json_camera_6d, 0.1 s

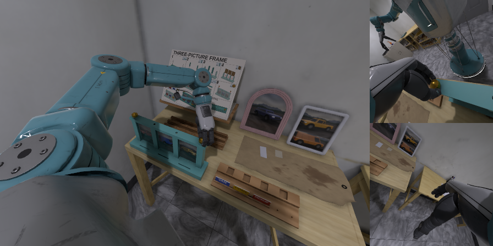R 468 333 101, 0 77 63, 77 -40 49, 96, tips 15 -12 123, 21 106 124, 4 106 125. L 69 63 572, 0 77 63, -30 -60 74, 25, tips 16 -26 124, 21 -68 125, 4 -64 125. Base. Head 51 39. Camera 604, 0 -77 -63
{"right": {"position": [0.468, 0.333, 0.101], "rotation": [-0.636, -0.490, 0.596, 0.772, -0.403, 0.491], "gripper": 0.096, "thumb": [0.015, -0.012, 0.123], "index": [0.021, 0.106, 0.124], "middle": [0.004, 0.106, 0.125]}, "left": {"position": [0.069, 0.063, 0.572], "rotation": [-0.954, 0.191, -0.230, -0.299, -0.605, 0.738], "gripper": 0.025, "thumb": [0.016, -0.026, 0.124], "index": [0.021, -0.068, 0.125], "middle": [0.004, -0.064, 0.125]}, "base": [0.000, 0.000, 0.000], "head": [0.883, 0.688]}

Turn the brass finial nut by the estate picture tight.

{"right": {"position": [0.467, 0.333, 0.101], "rotation": [-0.636, -0.490, 0.597, 0.772, -0.403, 0.491], "gripper": 0.096, "thumb": [0.015, -0.012, 0.123], "index": [0.021, 0.106, 0.124], "middle": [0.004, 0.106, 0.125]}, "left": {"position": [0.068, 0.063, 0.572], "rotation": [-0.715, 0.444, -0.541, -0.700, -0.453, 0.553], "gripper": 0.028, "thumb": [0.017, -0.025, 0.124], "index": [0.021, -0.070, 0.125], "middle": [0.004, -0.067, 0.125]}, "base": [0.000, 0.000, 0.000], "head": [0.882, 0.688]}
